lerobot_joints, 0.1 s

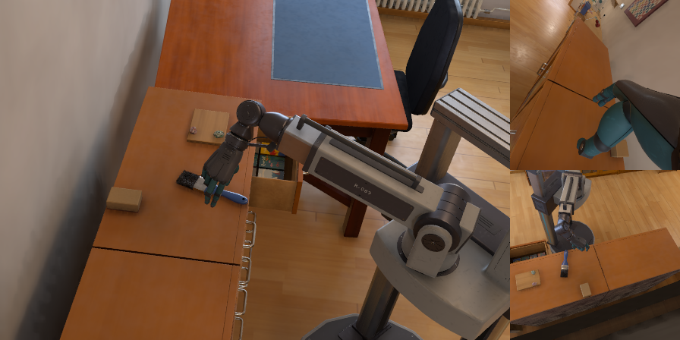R joints 67 99 64 39 -89 -90, 375 -465 136, 10 -14 -98, 92 39 4, 75, tips 15 3 122, 24 92 122, 6 93 123, -9 31 78, -18 32 70. Torso joints 694. Camera 1129 422 1360, -50 -51 -70, -76 64 9
{"j1.pos": 66.9, "j2.pos": 99.3, "j3.pos": 63.6, "j4.pos": 39.2, "j5.pos": -89.5, "j6.pos": -90.2, "grip.pos": 81, "thumb_x.pos": 15.2, "thumb_y.pos": 2.6, "thumb_z.pos": 122.1, "index_x.pos": 23.8, "index_y.pos": 92.4, "index_z.pos": 122.2, "middle_x.pos": 6.0, "middle_y.pos": 92.9, "middle_z.pos": 122.9, "ring_x.pos": -8.6, "ring_y.pos": 31.3, "ring_z.pos": 77.9, "little_x.pos": -18.2, "little_y.pos": 32.2, "little_z.pos": 70.3, "t1.pos": 694.1}

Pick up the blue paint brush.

{"j1.pos": 71.6, "j2.pos": 97.3, "j3.pos": 80.5, "j4.pos": 38.6, "j5.pos": -93.0, "j6.pos": -96.7, "grip.pos": 81, "thumb_x.pos": 15.1, "thumb_y.pos": 2.5, "thumb_z.pos": 122.1, "index_x.pos": 23.8, "index_y.pos": 91.8, "index_z.pos": 122.1, "middle_x.pos": 6.0, "middle_y.pos": 93.1, "middle_z.pos": 122.9, "ring_x.pos": -8.7, "ring_y.pos": 31.2, "ring_z.pos": 77.6, "little_x.pos": -17.8, "little_y.pos": 32.6, "little_z.pos": 70.6, "t1.pos": 694.2}
